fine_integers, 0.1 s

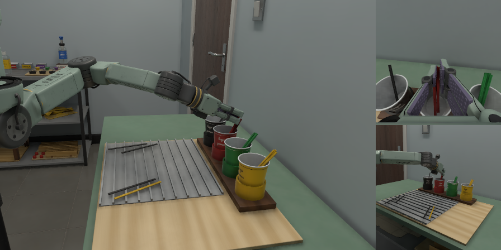R 874 87 170, 90 12 -42, 14 -99 1, 6. Base. Camera 539 -736 455, 20 92 -35, 98 -20 4
87376,8729,17030,-25864,-1825,-16477,620,0,0,0

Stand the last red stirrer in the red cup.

87276,8729,16530,-25801,-1749,-16447,1327,-2,7,2
